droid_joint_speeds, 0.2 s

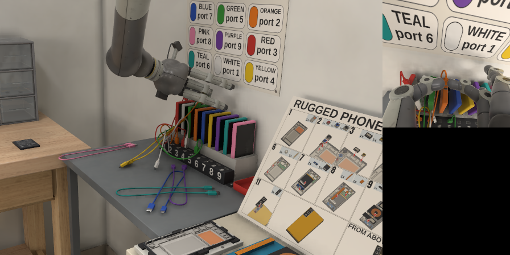R joints 45 71 49 105 38 -70 50, 802 -146 205, 84 -35 -42, -33 -94 11, 4, tips 0 -15 158, 30 95 176, 0 12 160, -30 94 176. Torso joints 916. Base. Camera -263 -810 473, 80 53 -29, 56 -83 4

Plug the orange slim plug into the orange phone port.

[-0.01, 0.12, -0.07, -0.01, -0.18, -0.19, 0.12, 1.00, 0.000, 0.000, 0.000, 0.000, 0.000, 0.000, 0.000, 0.000, 0.000, 0.000, 0.000, 0.000, 0.000, 0.000, 0.000, 0.00]
